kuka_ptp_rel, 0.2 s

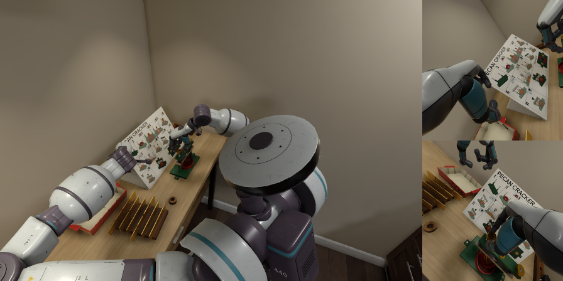R joints 80 55 -44 120 69 -77 17, 666 -189 187, 0 0 -100, 80 61 0, 11, tips 22 37 153, 24 80 154, 9 56 79. L joints 119 52 -92 123 43 -56 59, 731 81 233, 33 -7 -94, -84 43 -32, 23, tips 24 -28 133, 25 -89 136, 9 -54 93. Torso joints 454. Base. Camera -61 405 1011, 51 -59 -63, -73 -68 6

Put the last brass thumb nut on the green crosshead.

R: PTP_REL {A1 -0.03, A2 -0.26, A3 -0.09, A4 -0.16, A5 -0.34, A6 0.16, A7 0.02}
R: GRIP(0.0)
L: PTP_REL {A1 -0.05, A2 0.08, A3 -0.02, A4 -0.10, A5 0.04, A6 0.17, A7 -0.09}
L: GRIP(22.7)
